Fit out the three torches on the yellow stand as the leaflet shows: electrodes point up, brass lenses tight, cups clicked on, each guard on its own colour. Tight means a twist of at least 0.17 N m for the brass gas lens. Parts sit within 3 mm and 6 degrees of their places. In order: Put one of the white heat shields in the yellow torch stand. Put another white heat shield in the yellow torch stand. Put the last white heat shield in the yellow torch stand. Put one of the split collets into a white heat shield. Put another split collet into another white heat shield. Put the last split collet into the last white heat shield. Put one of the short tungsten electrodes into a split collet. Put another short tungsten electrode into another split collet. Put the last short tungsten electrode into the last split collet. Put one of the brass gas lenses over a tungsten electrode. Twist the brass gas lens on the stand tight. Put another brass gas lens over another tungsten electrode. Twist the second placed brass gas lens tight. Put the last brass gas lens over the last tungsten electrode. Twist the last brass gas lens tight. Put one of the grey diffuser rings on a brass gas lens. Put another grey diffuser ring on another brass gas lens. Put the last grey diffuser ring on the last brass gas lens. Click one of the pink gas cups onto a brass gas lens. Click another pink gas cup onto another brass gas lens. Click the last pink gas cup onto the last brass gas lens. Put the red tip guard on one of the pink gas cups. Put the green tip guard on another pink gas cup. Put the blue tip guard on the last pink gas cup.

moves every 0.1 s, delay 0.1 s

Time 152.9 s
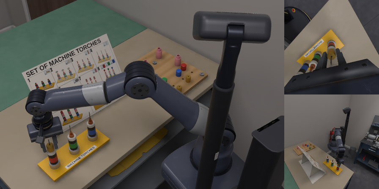C543 R413758459501600500425501434030e495679461

R502500500500442500500
R501499501500446500500
R501499500500466500500
hold
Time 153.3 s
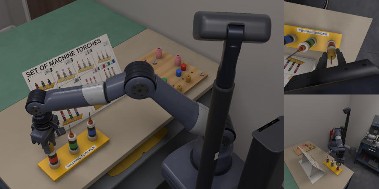C543 R413758459501600500477500403030e495679461

R501499500500498501500
hold
hold
R501500500500525500487
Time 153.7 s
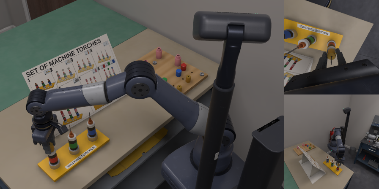C543 R413758459500600500474500403030e496678461

R501500500500550500500
R501499500499558500500
R501499500499559500500
R501499500499559500500
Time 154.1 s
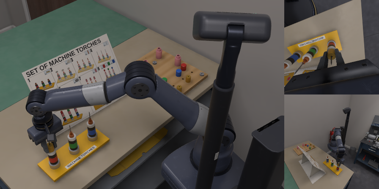C543 R413758459500600500409500458024e495679461

R501499500499559500492
R501499500499559500500
R501499500500560501500
R501499500500560501500
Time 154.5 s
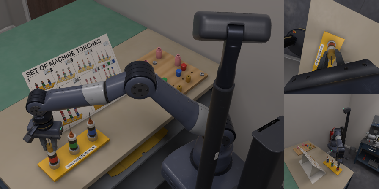C543 R413758459500600500410500544024e495678461

R501499500499559501500
R501499500499560501500
R501499500499559500500
R501499500500559500500
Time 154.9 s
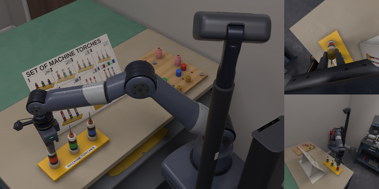C543 R413758459500600500468500595024e496678461

R501499500500559500500
R501499500499560500500
R501499500499558501500
R501499500499559501500
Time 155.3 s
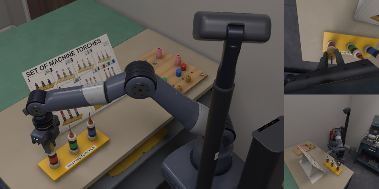C543 R413758459500600500553500585024e496678461

R501499500499560500500
R501499500499559500500
R501499500499559500500
R501499500499559501500
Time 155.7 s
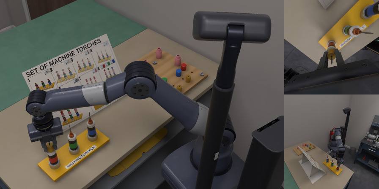C543 R413758459501600500599499512024e495679461

R501499500499560501500
R501499500500560501500
R501499500500560501500
R501499500500559501500
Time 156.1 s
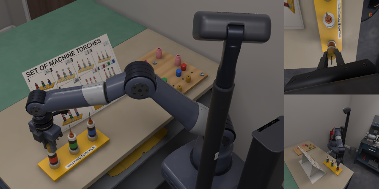C543 R413758459501600500571500429024e495679461

R501499500500555501500
R501499500500535501500
hold
R501499500500502500500
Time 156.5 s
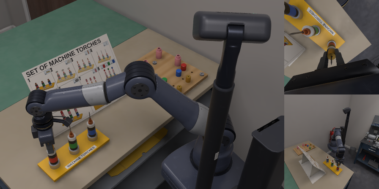C543 R413759459500600500526500403024e495679461

hold
hold
R501499500500475500510
R501499500500450500506
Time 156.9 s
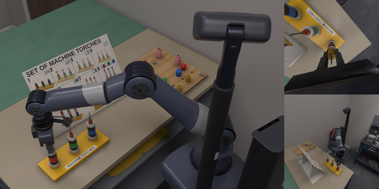C543 R413759459501600500539500408024e495679461

R501499500500440500500
R501499500500440500500
R502500500500441500500
R502500501501440500500
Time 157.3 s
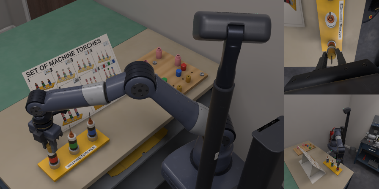C543 R413759459501600500596500473030e495679461

R501499501501441501500
R501499500500441500500
R501499500500441500500
R501499500500440500500
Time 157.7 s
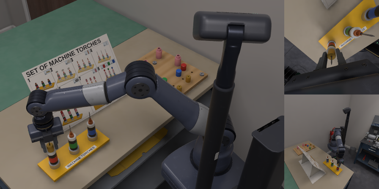C543 R413759459500600500581500558030e496678461

R501499500500441500500
R501499500501441500500
R501499500501442500500
R501499500500441500500
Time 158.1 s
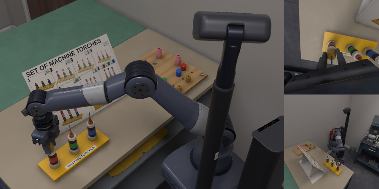C543 R413758459500600500505500600030e496678461

R501500500500441500500
R501500500501440500500
R501499500501441500500
R501499500500442500500
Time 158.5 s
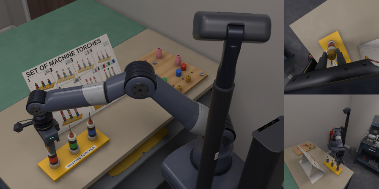C543 R413759459500600500426500567030e495679461

R501499501500440500500
R502499501501441500500
R502499500501440500500
R501499499500441500500
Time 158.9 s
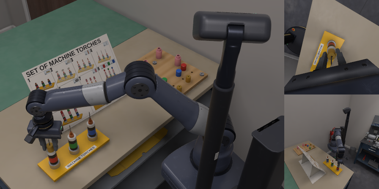C543 R413759459501600500404501473030e495678461

R501499500500441500500
R501499501500440500500
R501499500500441500500
R501499500500446501500
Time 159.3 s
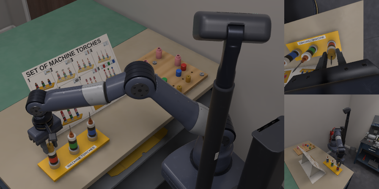C543 R413759459501600500451500413030e495679461

R501499500500465501500
hold
hold
R501500500500500500500
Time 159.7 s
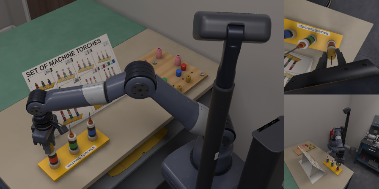C543 R413758459500600500480500402030e495678461

hold
R501499500500504500485
R502499500500524500500
R502499500500546500500
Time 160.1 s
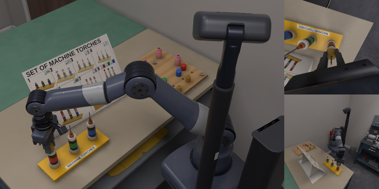C543 R413759459500600500465500406024e495679461

R502499500500556500500
R502499500499558500500
R501499500499558500500
R501499500499558500500
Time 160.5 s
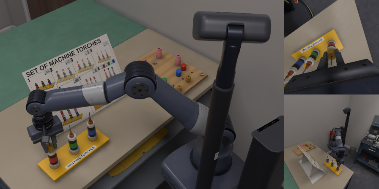C543 R413759459500600500406500465024e495679461

R501499499499558500500
R501499499499558501500
R501499499499558501500
R501499500499558501500
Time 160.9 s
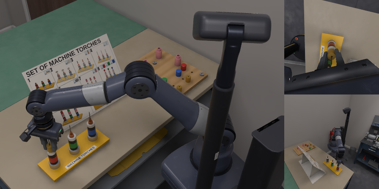C543 R413759459500600500413500549024e495678461

R501499500500558500500
R501499500500558500500
R501499500499557501500
R500499500499558501500
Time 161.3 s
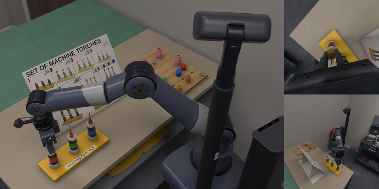C543 R413759459500600500482500598024e496678461

R500499500500558500500
R501499500499557500500
R501499500499558501500
R501499500499558501500
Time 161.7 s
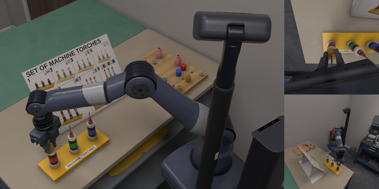C543 R413759459500600500564500577024e496678461

R501499500499558500500
R501499500499558500500
R501499500499558501500
R501499500499555501500
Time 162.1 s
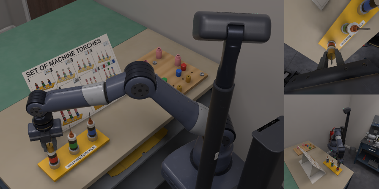C543 R413759459500600500600500500024e495679461

R501499501500540501500
R501499501500523501500
R501499500500511501500
hold
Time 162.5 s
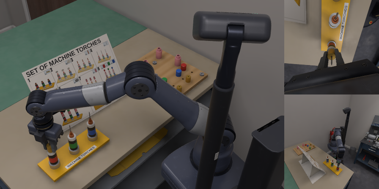C543 R413759459501600500592500460023e495679461

hold
R501499500500511501500
R501499500500522501500
R501499500500526501500
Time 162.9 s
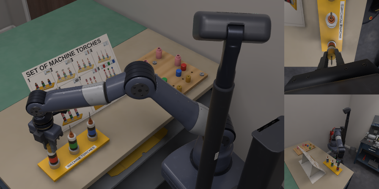C543 R413759459501600500584500446023e495679461

R501499500500525501500
R501499500500516501500
hold
hold
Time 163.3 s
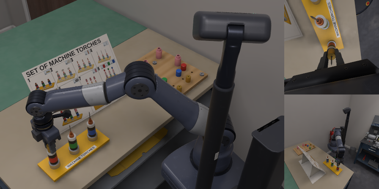C543 R413759459501600500569500428023e495679461

R501499500500501501511
hold
hold
hold
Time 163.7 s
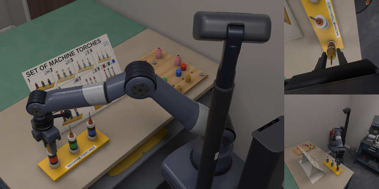C543 R413759459500600500569500427034e495678461

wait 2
R501495500
R501486500500500500503
R502476501
R504470502
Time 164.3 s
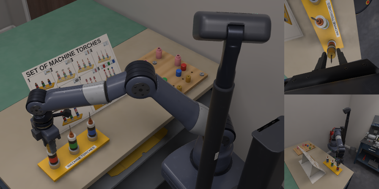C543 R413755459500600500569500427037e497677461

R512469507500499500500
R527472516500497500500
R539480524500494500500
R545488528500491500500
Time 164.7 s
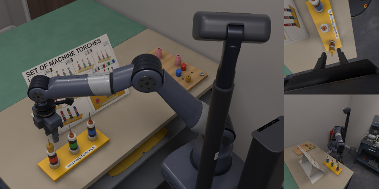C543 R423742466500600500572501431037e507667464

R546496529500490499500
R547500530500490499500
R546502531500489500500
R547503532501489500500
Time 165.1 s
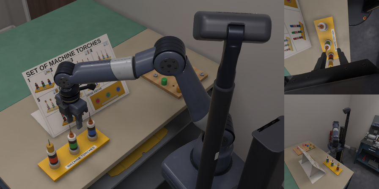C543 R440741477500600500581500441037e524657468

R546505532501490499500
R545506532500490499500
R544507532500489500500
R545508533501489500500
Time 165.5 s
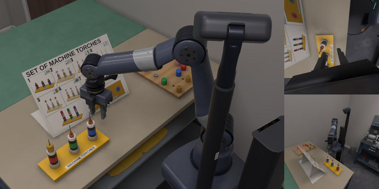C543 R460744490500600500589500455037e538651471

R543509533501490499500
R542510533500490499500
R542510533500489500500
R543510534501489500500
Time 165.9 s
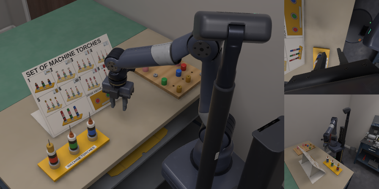C543 R479748505500600500595500470037e548649472

R541511534501490499500
R541512536501490499500
R541512536501490499500
R539512535501490499500
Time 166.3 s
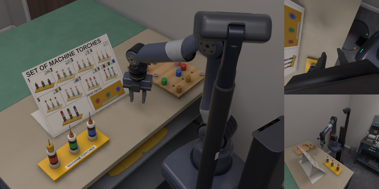C543 R497753520500600500599500486037e552649474

R539512537500489500500
R539513537500489500500
R539514537501490499500
R537514537501490499500
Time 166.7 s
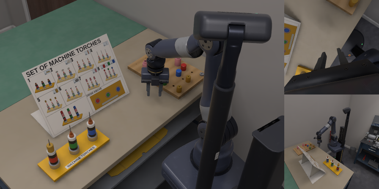C543 R515759535499600499600501502037e553649480

R536514538501490499500
R536515539501490499500
R536516538501491499500
R535516539501494499500
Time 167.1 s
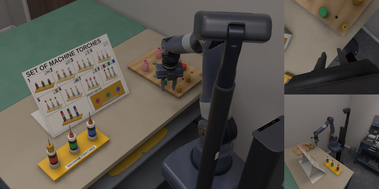C543 R531766551499600500599501517037e554652492

R529515533
R520513524
R511509513
R504504505
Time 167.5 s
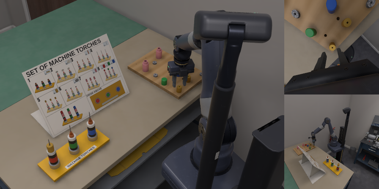C543 R542772563500600500598500520037e556656502

hold
R500500500
hold
hold
hold
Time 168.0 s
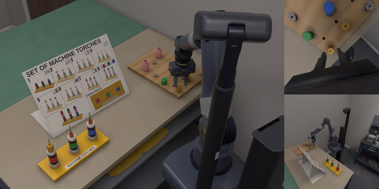C543 R543773564500600500598500520037e556656502

R499502500500499500500
R498507500
R498512500
R499514500
R500512500
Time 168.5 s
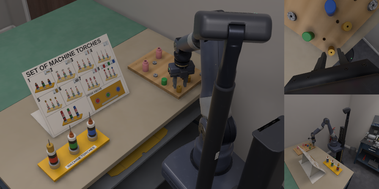C543 R542777564500600500598500521037e554658506

R500509500
R500505499
hold
hold
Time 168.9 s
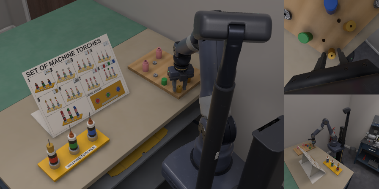C543 R542780564500600500598500521037e554659507

hold
R501499500500500500462
hold
hold
hold
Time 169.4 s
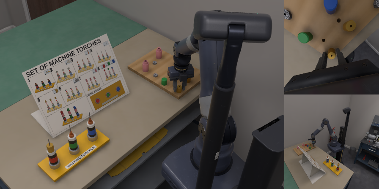C543 R542780564500600500598500521024e554659507

hold
hold
R498496497
R494490491
R486485482500495500500
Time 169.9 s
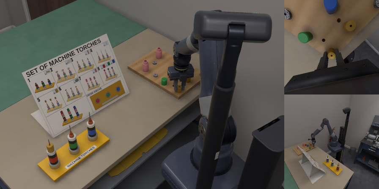C543 R541779563500600500598500521024e554658505

R476481470500486501500
R470480462500479500500
R468480459500476500500
R467482461499476500500
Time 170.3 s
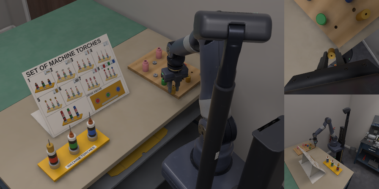C543 R530771550501600501590499543024e552652491

R466483462499475500500
R465483463499474501500
R464483463499474501500
R462483463499474500500
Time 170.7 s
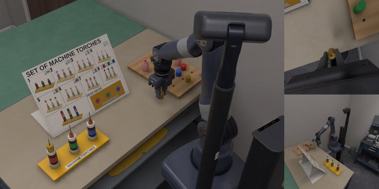C543 R512762532500600500564500577024e552649479

R461483464499474500500
R461483465499474501500
R461484466500475501500
R459484467500475500500
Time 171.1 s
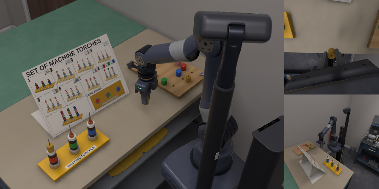C543 R497756518500600500535500594024e551649473

R459484467499474500500
R458485468499474500500
R457485469499474501500
R456485470499473501500
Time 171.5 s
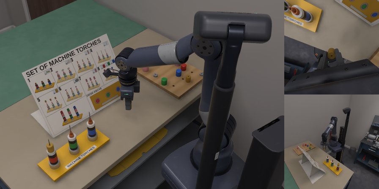C543 R476748502500600500491500600024e545650472

R456486471500474500500
R455486472500475500500
R455487472500474501500
R455488473499474501500
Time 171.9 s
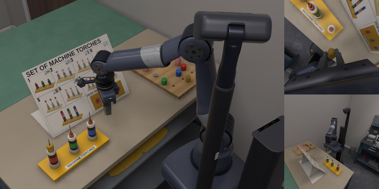C543 R458743491500600500458500591024e533653471

R454488474499474500500
R455491476500480500500
R456494477500488501500
R465501482500494501500
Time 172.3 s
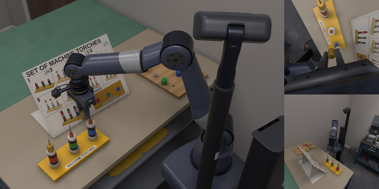C543 R438739480501600500430501572024e517660469

R481510491
R493516497
R499517499
R501513500
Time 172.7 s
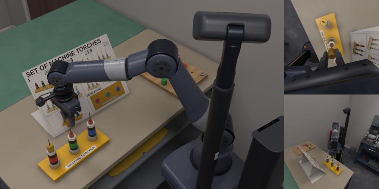C543 R430744476500600500428500569024e512664468

R502506500
hold
hold
hold
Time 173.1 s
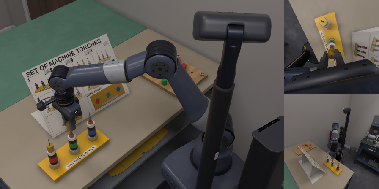C543 R430747476500600500428500569024e511664468

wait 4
R500500501
R500501501
R500503501
R500504500
R501505500
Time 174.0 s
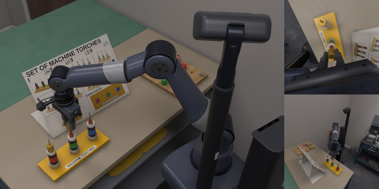C543 R429748476500600500428500569024e511665468

R502505500
R502504500
R501504500
R501505500
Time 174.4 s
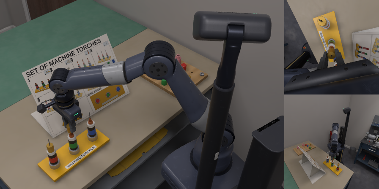C543 R429751476500600500428500569024e510665468

R501505500
R501504500
R501504500
R501504500
